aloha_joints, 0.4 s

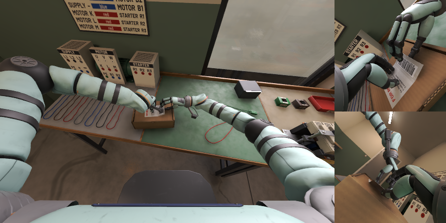R joints 51 30 -60 63 -35 65 52, 481 20 956, -4 82 -57, -3 57 82, 22, tips 13 22 104, 18 56 106, 4 56 106. L joints 91 44 -104 110 58 -71 123, 484 79 941, 3 -2 -100, -100 9 -3, 24, tips 11 -21 104, 18 -57 105, 4 -57 105. Torso joints 313. Base. Head 0 50. Camera 99 1 1434, 59 0 -80, 0 -100 0
[1.581, 0.776, -1.813, 1.928, 1.015, -1.232, 2.149, 0.30, 0.011, -0.021, 0.104, 0.018, -0.057, 0.105, 0.004, -0.057, 0.105, 0.895, 0.529, -1.041, 1.106, -0.609, 1.143, 0.903, 0.27, 0.013, 0.022, 0.104, 0.018, 0.056, 0.106, 0.004, 0.056, 0.106, 0.313, 0.000, 0.000, 0.000, 0.001, 0.874]

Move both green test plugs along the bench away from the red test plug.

[1.585, 0.713, -1.815, 1.877, 1.034, -1.226, 2.151, 0.31, 0.012, -0.020, 0.104, 0.018, -0.057, 0.105, 0.003, -0.060, 0.106, 0.883, 0.565, -1.038, 1.106, -0.612, 1.186, 0.884, 0.27, 0.013, 0.022, 0.104, 0.018, 0.056, 0.105, 0.004, 0.055, 0.106, 0.315, 0.000, 0.000, -0.001, 0.001, 0.874]
